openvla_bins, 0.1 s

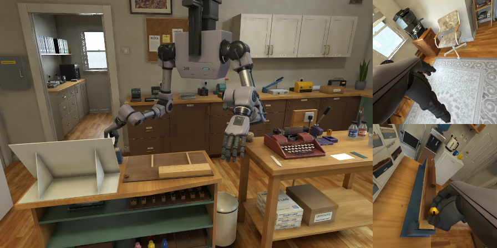R -442 118 1333, 1 96 29, -98 -5 20, 19, tips 15 29 124, 22 62 125, 5 64 125, -12 42 56, -28 40 51. L 169 104 842, 1 95 30, 49 -26 83, 96, tips 15 12 123, 26 -105 124, 5 -106 125, -16 -106 122, -40 -102 103. Base. Camera 1478, -1 -95 -30

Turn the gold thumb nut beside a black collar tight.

128 128 128 129 168 140 11 127 122 130 128 132 130 128 132 130 128 129 128 128 129 128 128 128 128 128 128 128 255 128 128 128 128 128 128 128 128 128 128 128 128 128 128 128 128 128 128
